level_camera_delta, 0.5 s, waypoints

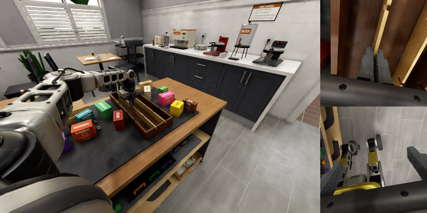R 291 204 13, 0 100 0, 81 0 -58, 110. L -171 414 581, 0 100 0, 77 0 63, 4. Base. Head 35 35. Camera 470, 0 58 81, 100 0 0

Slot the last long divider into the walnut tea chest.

R500500500 L500504500500500500515 B500500500
